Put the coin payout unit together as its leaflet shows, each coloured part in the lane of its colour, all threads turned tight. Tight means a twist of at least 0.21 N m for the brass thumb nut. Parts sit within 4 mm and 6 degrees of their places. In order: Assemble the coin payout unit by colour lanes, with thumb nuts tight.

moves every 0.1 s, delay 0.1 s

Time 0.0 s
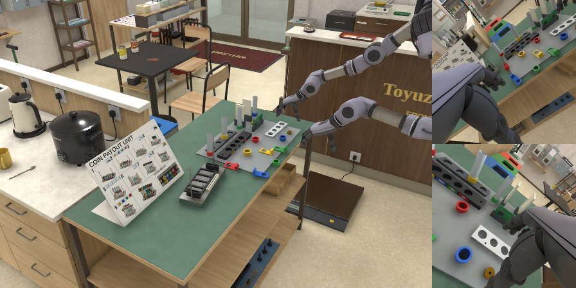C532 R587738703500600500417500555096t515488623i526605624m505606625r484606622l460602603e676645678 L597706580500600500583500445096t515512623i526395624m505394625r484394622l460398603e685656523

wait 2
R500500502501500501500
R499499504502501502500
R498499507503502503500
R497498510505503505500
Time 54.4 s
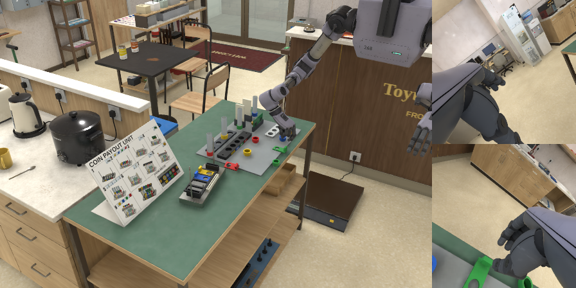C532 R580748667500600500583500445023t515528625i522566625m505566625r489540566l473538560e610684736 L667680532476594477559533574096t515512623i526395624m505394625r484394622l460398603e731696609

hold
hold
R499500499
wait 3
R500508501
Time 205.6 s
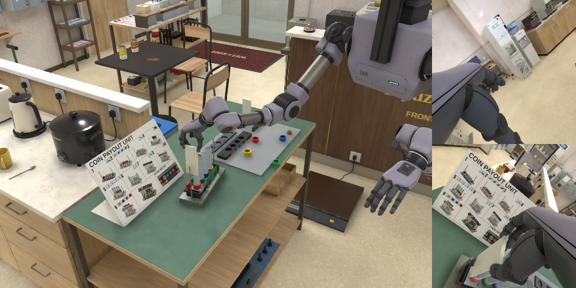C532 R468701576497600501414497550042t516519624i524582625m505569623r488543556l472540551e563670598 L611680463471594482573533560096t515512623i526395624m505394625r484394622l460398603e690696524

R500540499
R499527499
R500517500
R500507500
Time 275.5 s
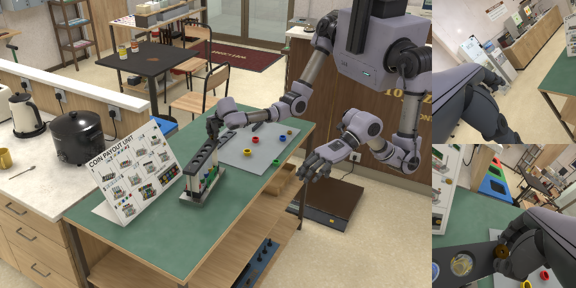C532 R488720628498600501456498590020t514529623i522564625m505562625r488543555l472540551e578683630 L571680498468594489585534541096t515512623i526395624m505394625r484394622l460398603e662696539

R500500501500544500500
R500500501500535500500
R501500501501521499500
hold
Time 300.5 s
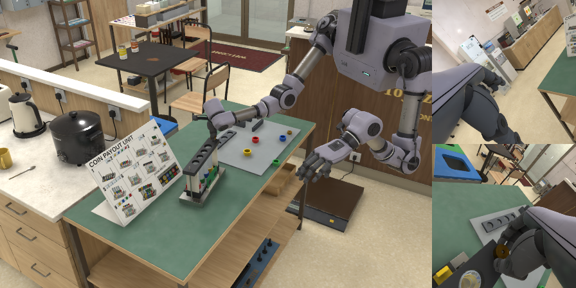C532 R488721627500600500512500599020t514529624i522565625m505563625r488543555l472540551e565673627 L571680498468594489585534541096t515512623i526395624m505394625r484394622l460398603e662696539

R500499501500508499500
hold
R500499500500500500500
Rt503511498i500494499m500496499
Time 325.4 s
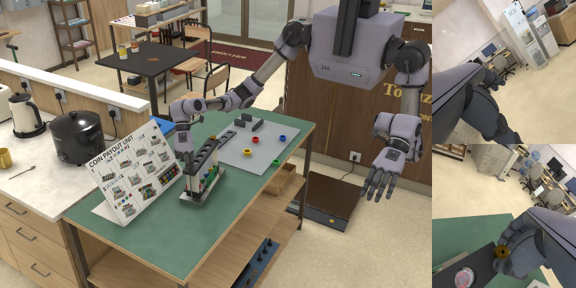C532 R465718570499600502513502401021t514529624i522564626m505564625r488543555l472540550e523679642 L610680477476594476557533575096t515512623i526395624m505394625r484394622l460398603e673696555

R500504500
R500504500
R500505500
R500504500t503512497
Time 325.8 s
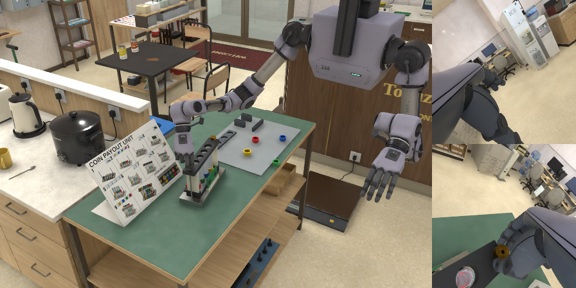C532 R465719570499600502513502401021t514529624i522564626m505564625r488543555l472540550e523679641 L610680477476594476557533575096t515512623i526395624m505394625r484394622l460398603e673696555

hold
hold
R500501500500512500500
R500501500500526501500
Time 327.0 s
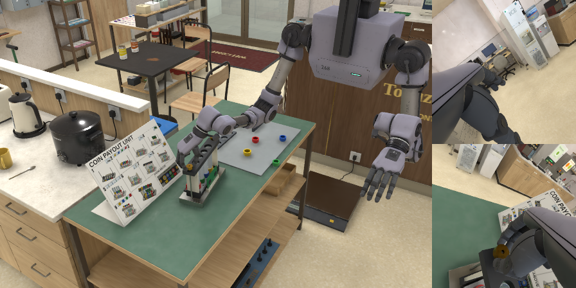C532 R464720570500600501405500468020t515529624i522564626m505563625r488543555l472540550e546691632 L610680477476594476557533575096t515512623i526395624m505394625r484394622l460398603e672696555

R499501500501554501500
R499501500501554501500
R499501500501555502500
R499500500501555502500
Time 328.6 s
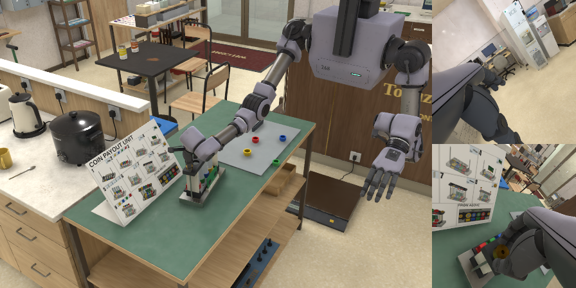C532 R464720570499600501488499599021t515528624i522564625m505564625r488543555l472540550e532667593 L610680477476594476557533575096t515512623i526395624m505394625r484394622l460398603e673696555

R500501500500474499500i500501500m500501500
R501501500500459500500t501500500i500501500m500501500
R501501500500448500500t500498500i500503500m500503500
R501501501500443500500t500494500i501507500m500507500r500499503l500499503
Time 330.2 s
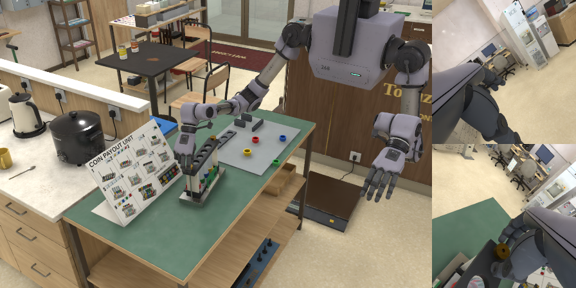C532 R464721571499600502484502401036t515522624i523573626m505572625r489540566l473538559e530684645 L610680477476594476557533575096t515512623i526395624m505394625r484394622l460398603e673696555

R499498499499442498500
R499498499499442498500
R500499499499444498500
R501499498500452498500
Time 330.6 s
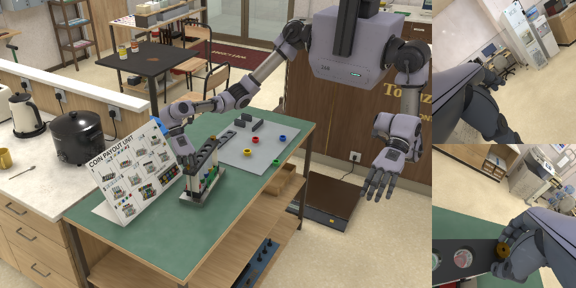C532 R464721571499600501561501421036t515522624i523573626m505572625r489540566l473538559e517673631 L610680477476594476557534575096t515512623i526395624m505394625r484394622l460398603e672696555

R502498498501463499500
R502497499501478499500
hold
hold
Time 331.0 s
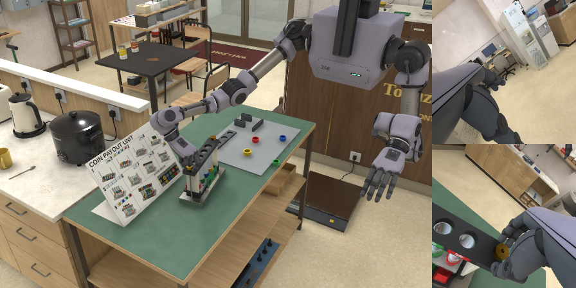C532 R464720570500600500589500454036t515522624i523573626m505572625r489540566l473538559e512659612 L609680477476594476557534575096t515512623i526395624m505394625r484394622l460398603e672696555

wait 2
R500500500
Rt500503500i500495500m500496500
R500500499500502500500t500507500i499492500m500493500
R499499499500504500500t500510500i499494500m500490500
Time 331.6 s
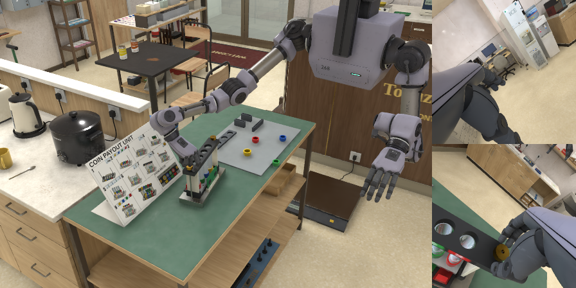C532 R464720570500600501589500455036t515522624i523572626m505572625r489540566l473538559e511658611 L610680477476594476557533575096t515512623i526395624m505394625r484394622l460398603e673696555

R499500500500506500500t500504500i499494500m500495500
R500500500500513500500t500500499i500497500m500499500
R500500500500523500500t501504498i500494498m500498498r500500499l500500499
R500501501500534501500t501511497i499493497m500496497r500500497l500500497
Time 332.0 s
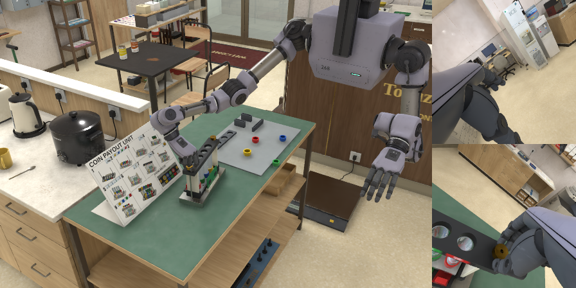C532 R464720570500600501584500446023t515527625i522566626m505564626r489540566l473538559e512661614 L610680477476594476557533575096t515512623i526395624m505394625r484394622l460398603e673696555

R500500501500546501500t502515496i499492497m500494497
R500500501499553500500t502513497m500495499r500500497l500500498
R500500501499557500500m500496499r500500497l500500498
R500500500499556500500r500500497l500500498
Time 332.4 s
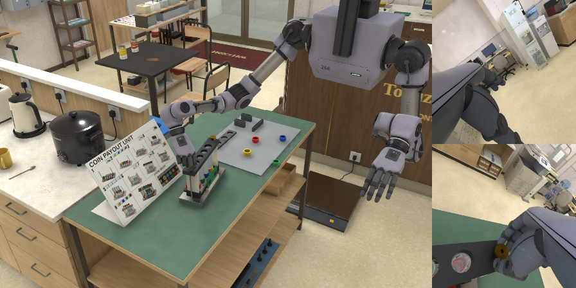C532 R464720570500600502539502408020t514529624i522565625m505563624r489540563l473538557e519675634 L610680477476594476557533575096t515512623i526395624m505394625r484394622l460398603e673696555

R501500500499557501500i499491498r500500497l500500498
R501500499499556501500r500501497l500501498
R501500499499556501500
R500500499500556501500r500501498l500501498
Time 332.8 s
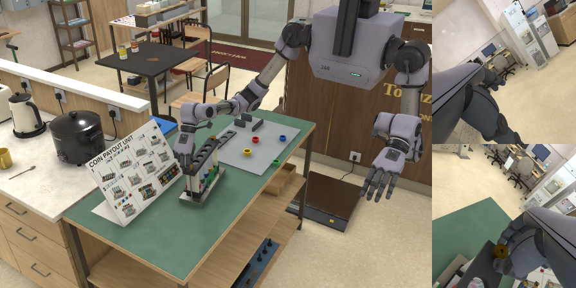C532 R464720570501600501462501408020t514529624i522565626m505563624r489540559l473538554e532685644 L610680477476594476557533575096t515512623i526395624m505394625r484394622l460398603e673696555

R500500499500557501500
R500500499501557501500
R500500499501556501500t504513497r500501499l500501499
R500500498501557501500
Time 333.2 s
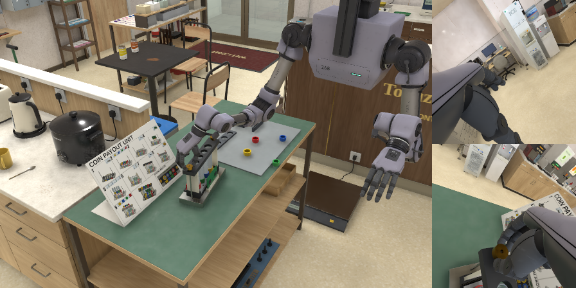C532 R464720571501600500408501462020t514528624i522565626m505562624r488541557l473539552e546691632 L610680477476594476557533575096t515512623i526395624m505394625r484394622l460398603e672696555

R500500498501557501500
R500500498502556501500
R499500498502556501500
R499500498501556501500
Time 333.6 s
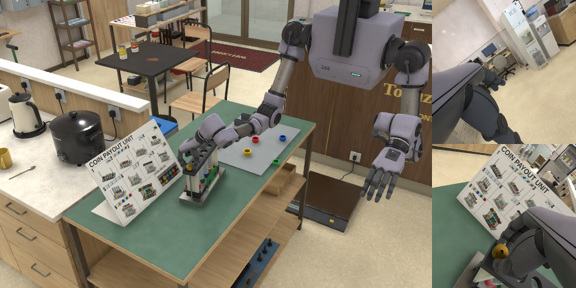C532 R464720571501600499408501540020t514528624i522564625m505562624r488542556l472540551e548687613 L610680477476594476557533575096t515512623i526395624m505394625r484394622l460398603e672696555

R499499498501557500500
R499499498501551500500
R499499499501543500500
R499499499501529500500
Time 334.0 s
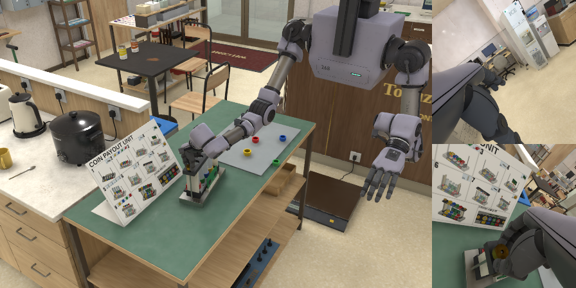C532 R465720570500600500462500592020t514528624i522564626m505563624r488542556l472540551e538674598 L610680477476594476557533575096t515512623i526395624m505394625r484394622l460398603e672696555

R499499500501515500500
R498499500
hold
hold
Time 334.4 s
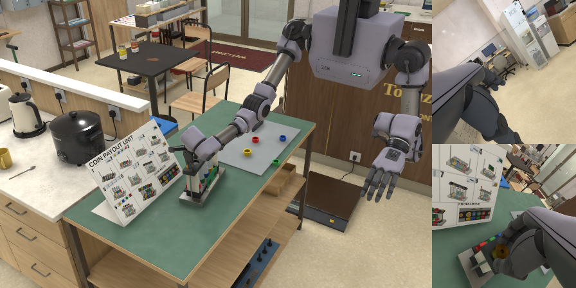C532 R465720570500600501488499599020t514529624i522565626m505563624r488542556l472540551e533667594 L610680477476594476557533575096t515512623i526395624m505394625r484394622l460398603e672696555

R500500500t505514496m500497499r500501500
hold
R499500500
hold
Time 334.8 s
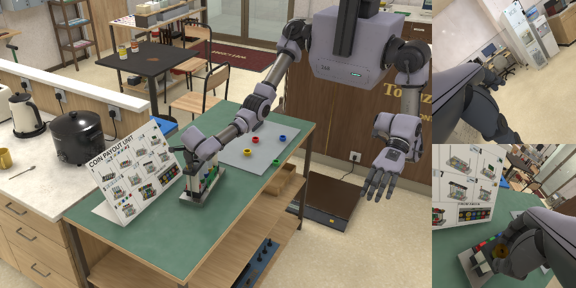C532 R465720570499600501488499599020t515529624i522565626m505563624r488543556l472540551e533668594 L610680477476594476557533575096t515512623i526395624m505394625r484394622l460398603e673696555

Rt503512497i499492498
R498499500500501500500t501505499i500496499m500499500
R498500501500502500500t500499500i500501500m500501500
R498500501500493499500
R498500501500479499500i500501500m500501500
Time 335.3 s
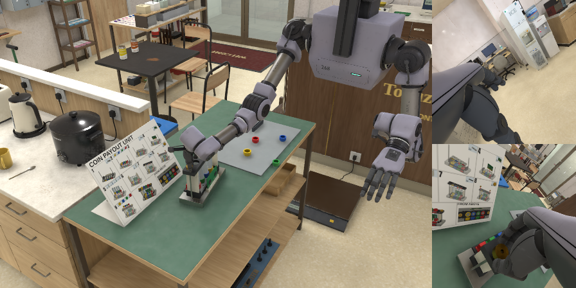C532 R465720570500600500489500599023t514527624i522566626m505564625r488543556l472540551e533667593 L610680477476594476557533575096t515512623i526395624m505394625r484394622l460398603e673696555

R500500500500462500500t501500500i500501500
R501501500500450500500t501499500i500502500m500502500
R501501500500444500500t500495500i501506500m500506500r500499501l500499501
R500500500500443500500t500494500m500507500r500499505l500499504
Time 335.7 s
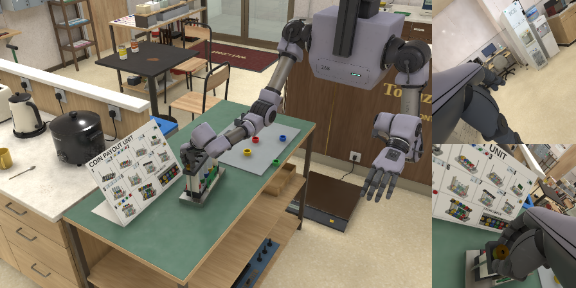C532 R464720570501600500437500578026t515526624i522568626m505566625r488543556l472540551e541678601 L610680477476594476557533575096t515512623i526395624m505394625r484394622l460398603e672696555

R500499501499443500500t500496500r500499505l501498505
R500500501499442500500t500499500r500499505l500499505
R500500501499442501500r500499505l500499504
R500500500499443501500r500499504
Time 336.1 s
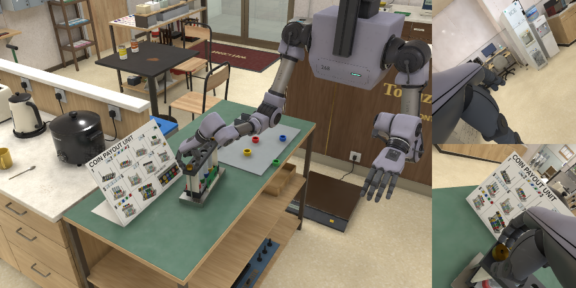C532 R464720571501600501400501509037t515521624i523573626m505572625r489541562l473538557e549689618 L610680477476594476557533575096t515512623i526395624m505394625r484394622l460398603e673696555

R500500500499441500500r500499503
R499500500499443499500l500500501
R499499499499442499500
R500499499499441499500
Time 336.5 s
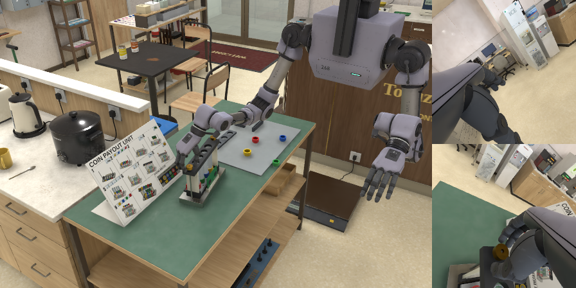C532 R464720571500600501419501441036t515521624i523573626m505572625r489540566l473537559e543691637 L610680477476594476557533575096t515512623i526395624m505394625r484394622l460398603e673696555

R500499500499442499500
R499500501499443499500
R499499500499443498500
R499499499499442498500
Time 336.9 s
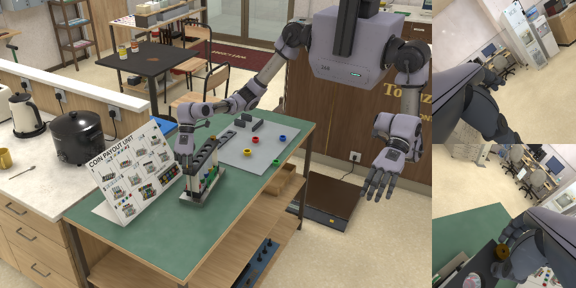C532 R464721571499600502497501400036t515521624i523573626m505572625r489540566l473538560e528682644 L610680477476594476557533575096t515512623i526395624m505394625r484394622l460398603e673696555

R499498499499442498500
R499499499500443499500
R500499499500449499500
R502498498500458498500
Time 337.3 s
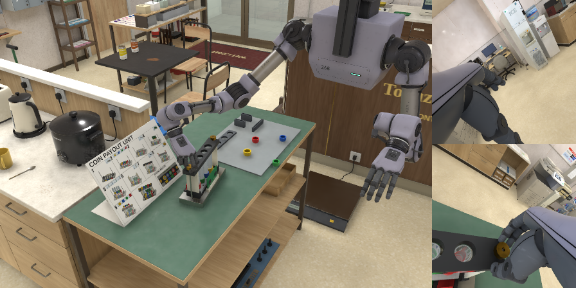C532 R464721571498600500570501429036t515521624i523573626m505572625r489540566l473538560e516670627 L610680477476594476557534575096t515512623i526395624m505394625r484394622l460398603e672696555

R503498500501472498500
R502498500501488499500
hold
hold
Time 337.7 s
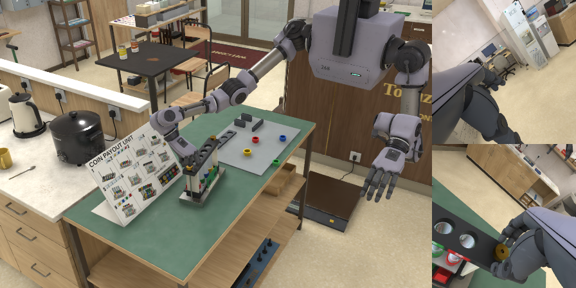C532 R464720570500600500589500455036t515521624i523573626m505572625r489540566l473538560e512658611 L610680477476594476557533575096t515512623i526395624m505394625r484394622l460398603e672696555

hold
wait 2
R500500499
hold
hold
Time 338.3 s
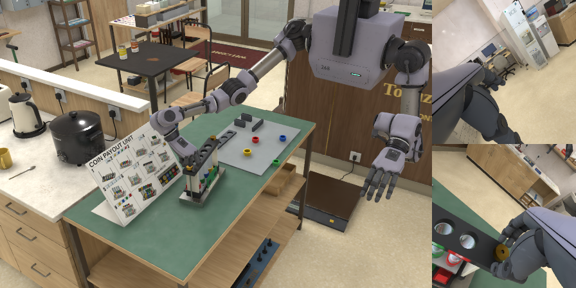C532 R464720570500600500589500455036t515521624i523573626m505572625r489540566l473538560e512658611 L610680477476594476557533575096t515512623i526395624m505394625r484394622l460398603e673696555

hold
R500500500500501500500t500502500i500496499m500498500
R500500500500502500500t500506500i499492499m500495500
R500500500500505500500t500509500i499490500m500492500
R500500500500509500500t500509500i500496500
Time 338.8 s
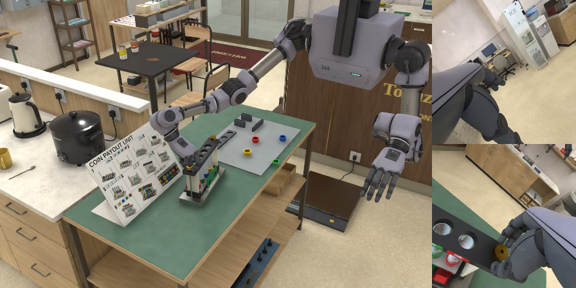C532 R464720570500600500589500454031t515523624i522569625m505570625r489540566l473538560e512658611 L610680477476594476557533575096t515512623i526395624m505394625r484394622l460398603e673696555

R500501500500518500500t500499500i500501500m500496500
R500501501500528500500t500501499i500498499
R500501501500541500500t501506498i499494499m500499499r500500499l500500499
R500500501500550500500t501512497i499492498m500496498r500500497l500500497
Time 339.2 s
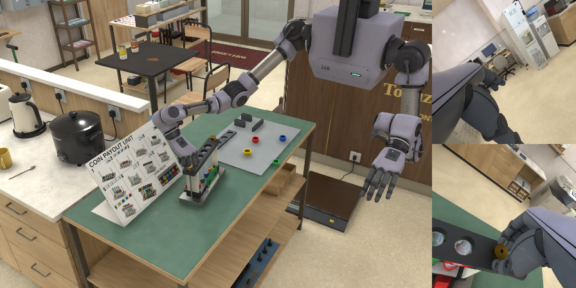C532 R464720570500600501575501433024t515527624i522567625m505564625r489540566l473538560e514666620 L609680477476594476557533575096t515512623i526395624m505394625r484394622l460398603e673696555

R501500501499555500500t502515497i499491498m500494498
R501500500499556501500r500500497l500500497
R501500500499556501500r500500497l500500498
R501500499499557500500i499491498r500500497l500500498
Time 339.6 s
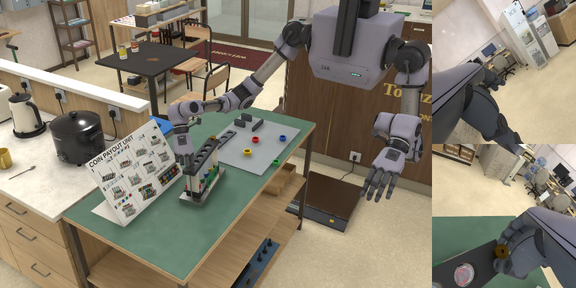C532 R464720570500600502511502401020t514529624i522565626m505564625r489540563l473538556e523679641 L609680477476594476557533575096t515512623i526395624m505394625r484394622l460398603e673696555

R501500499499557501500t503514496r500500497l500500498
R501501499499556501500
R501500499500556501500r500501497l500501498
R500500499500557501500
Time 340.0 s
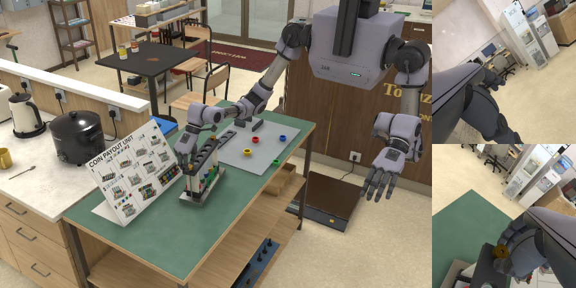C532 R464720570501600500437501423020t513529624i522565626m505563625r489540559l473538554e538688642 L610680477476594476557533575096t515512623i526395624m505394625r484394622l460398603e672696555

R500500499501557501500
R500500499501556501500t504514496i499491497r500501499l500501499
R500500498502557500500
R500500498502557500500
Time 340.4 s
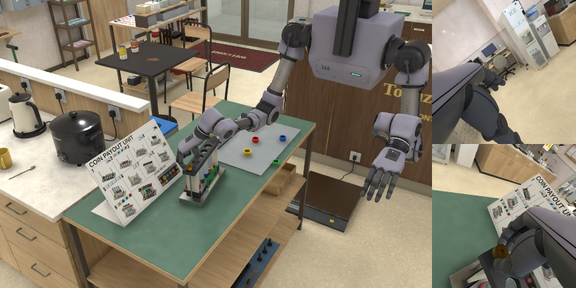C532 R464720570501600499400501491020t514529624i522565626m505563625r488541557l473539552e549691625 L610680477476594476557533575096t515512623i526395624m505394625r484394622l460398603e672696555

R500500498502557500500t504514496m500496498r500501499l500501499
R500500498501557501500
R499500499501557501500
R499499499501555500500
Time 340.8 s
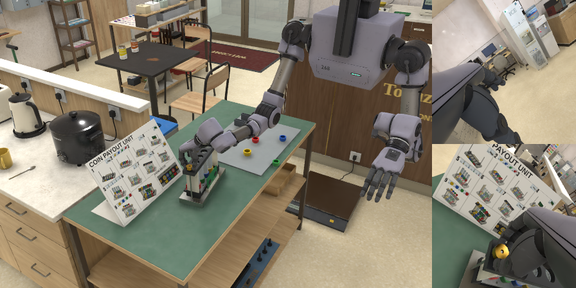C532 R465720570500600499424501565020t514528624i522564625m505563624r488542556l472540551e545684607 L610680477476594476557533575096t515512623i526395624m505394625r484394622l460398603e672696555

R499499499501546499500
R499499499501537499500
R500499499501522500500
hold
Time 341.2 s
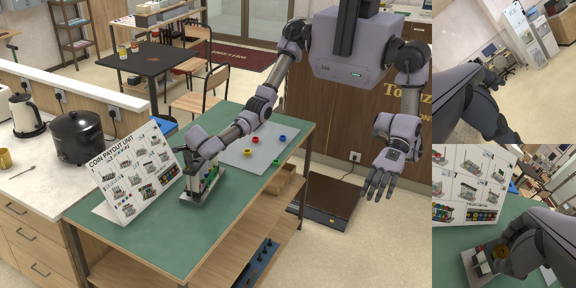C532 R465721570500600499480501598020t514529624i522565625m505563624r488543556l472540551e534670595 L610680477476594476557534575096t515512623i526395624m505394625r484394622l460398603e672696555

R499499500
hold
Rt503510497i499493498m500497499
R499500500500502500500t501504499i500498499m500499499
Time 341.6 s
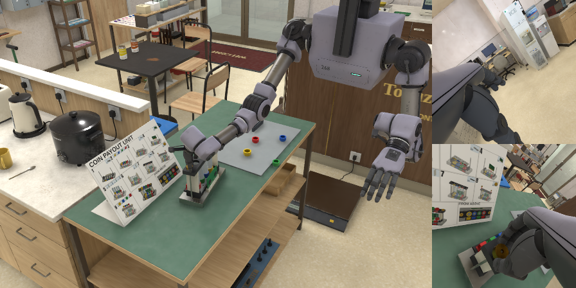C532 R465720570500600500488500599020t514529624i522565625m505563624r488543556l472540551e533668594 L610680477476594476557533575096t515512623i526395624m505394625r484394622l460398603e673696555

R499500500500501500500t500499500i500501500m500501500
R499500500500489500500
R499500500500474500500t501499500i500501500m500501500
R500501500500458500500i500501500
